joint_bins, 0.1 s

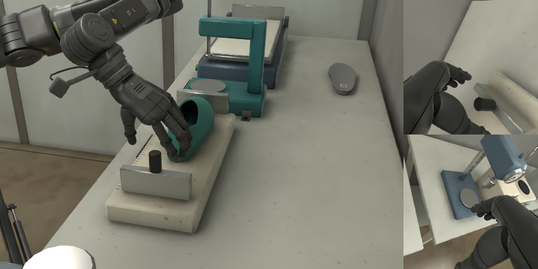R joints 133 10 -89 81 -92 91 -109, 513 35 339, 0 0 -100, 100 0 0, 96, tips 15 -12 123, 21 106 124, 4 106 125, -13 107 122, -28 104 102. L joints -41 116 57 124 68 -92 76, 448 358 156, -11 24 -96, -90 -43 0, 93, tips 15 6 125, 21 -101 126, 4 -103 125, -13 -103 121, -28 -98 106. Torso joints 200. Camera 1129 34 580, -75 47 -47, 53 85 1

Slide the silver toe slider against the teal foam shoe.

128 128 128 128 128 128 128 255 128 128 128 128 128 128 128 128 128 128 128 128 128 128 128 126 126 126 130 124 131 131 192 128 128 128 128 128 128 128 130 128 128 131 128 128 131 129 128
